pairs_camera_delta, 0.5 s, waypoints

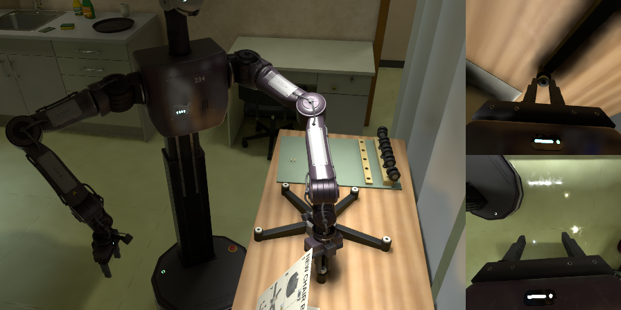R -415 379 1447, 4 82 58, -15 57 -81, 75. L 284 354 1322, 8 88 46, 92 -25 31, 23. Base. Camera 1127, -4 -82 -58

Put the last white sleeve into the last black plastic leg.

R: position x=+1 y=+1 z=-1 | L: position x=+1 y=+17 z=+15 rotation rx=+0.3 ry=+0.0 rz=+0.2 grip=-23 | base forward=+0 left=+0 turn_left=+0.0
